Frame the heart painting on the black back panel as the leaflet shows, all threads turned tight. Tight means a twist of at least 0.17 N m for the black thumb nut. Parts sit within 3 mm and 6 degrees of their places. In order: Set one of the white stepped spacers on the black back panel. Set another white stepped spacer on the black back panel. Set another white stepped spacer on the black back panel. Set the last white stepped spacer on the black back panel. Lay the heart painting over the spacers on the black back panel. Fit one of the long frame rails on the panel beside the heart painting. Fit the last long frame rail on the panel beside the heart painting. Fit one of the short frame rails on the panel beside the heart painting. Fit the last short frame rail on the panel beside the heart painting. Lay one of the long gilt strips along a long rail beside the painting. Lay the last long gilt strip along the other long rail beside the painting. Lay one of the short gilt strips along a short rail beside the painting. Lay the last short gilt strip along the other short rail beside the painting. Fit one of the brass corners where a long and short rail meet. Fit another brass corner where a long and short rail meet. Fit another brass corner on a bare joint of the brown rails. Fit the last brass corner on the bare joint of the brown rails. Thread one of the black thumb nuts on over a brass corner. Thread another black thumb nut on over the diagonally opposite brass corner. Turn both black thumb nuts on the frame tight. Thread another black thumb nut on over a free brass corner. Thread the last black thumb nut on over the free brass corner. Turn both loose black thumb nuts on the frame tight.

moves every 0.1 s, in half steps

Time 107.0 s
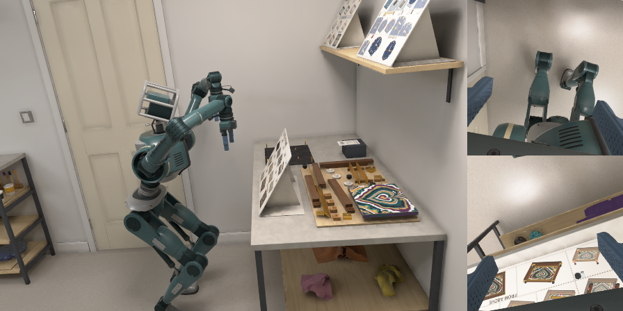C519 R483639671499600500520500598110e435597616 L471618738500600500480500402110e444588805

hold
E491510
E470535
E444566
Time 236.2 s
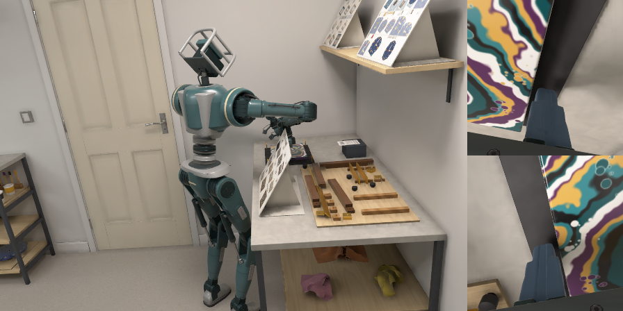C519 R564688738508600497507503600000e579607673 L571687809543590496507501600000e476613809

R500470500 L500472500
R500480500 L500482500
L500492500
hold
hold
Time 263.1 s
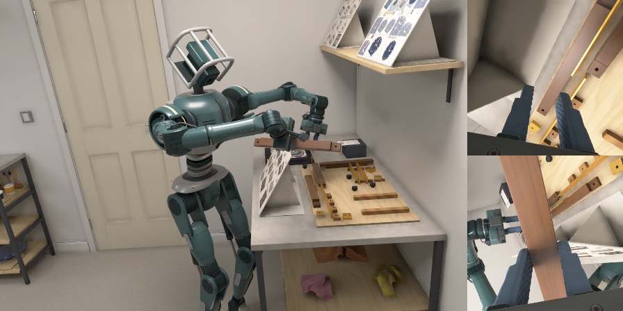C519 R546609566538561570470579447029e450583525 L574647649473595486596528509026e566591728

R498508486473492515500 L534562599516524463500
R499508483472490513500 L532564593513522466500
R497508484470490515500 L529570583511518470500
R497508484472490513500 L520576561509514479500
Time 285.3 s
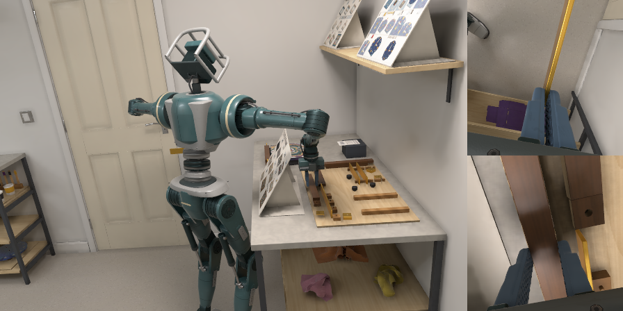C519 R575685640500600499600500493029e568594576 L422671785500600500507500600004e360593746

R515434537500502500500
R533436564500506500500
R553454594500508500500
R561476613500510500500
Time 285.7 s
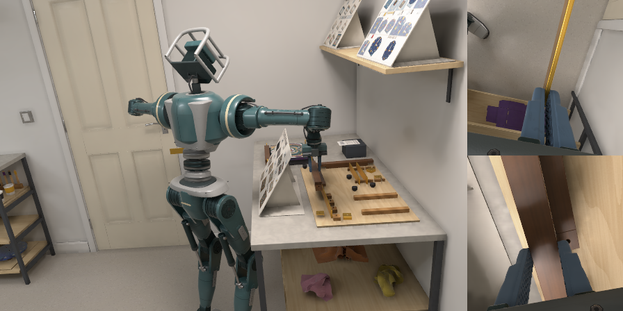C519 R583674655499600499599500489029e573592583 L422671785500600500507500600004e360593746

R561490621500510500500
R564496624502510499500
R565498625502510499500
R564500624502510499500
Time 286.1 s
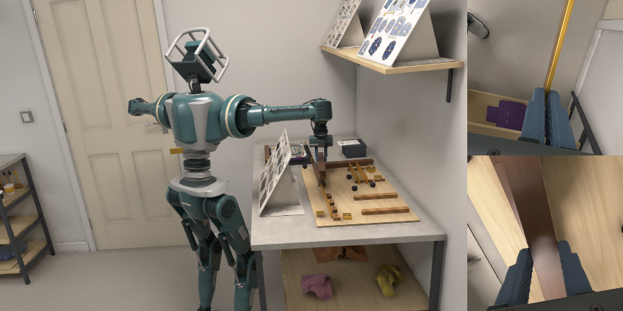C519 R597673681499600498598501481029e581592610 L422671785500600500507500600004e360593746

R563500619502510499500
R559500612502510499500
R547500588502508499500
R532500560500506497500
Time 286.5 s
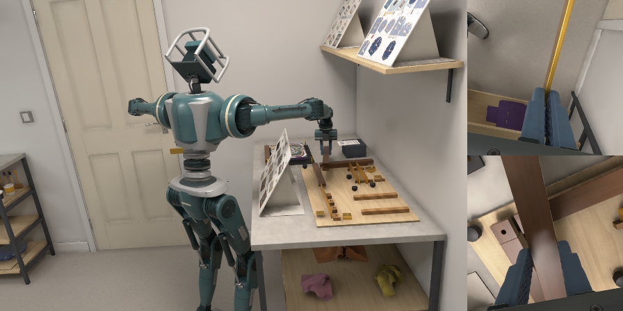C519 R607673702498600499597501475029e579596636 L422671785500600500507500600004e360593746

R519500529
R508500506
hold
hold
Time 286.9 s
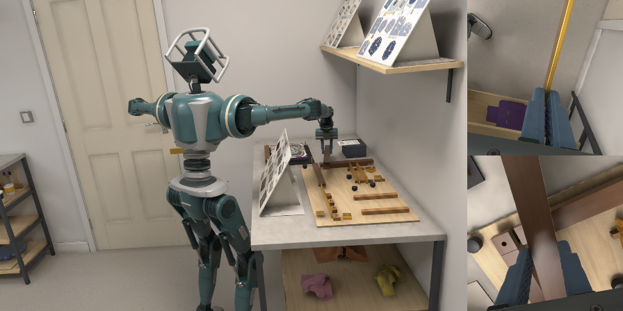C519 R609673704500600499597500474029e578597641 L422671785500600500507500600004e360593746

B501501501
B508505506
B519512517
B532520528
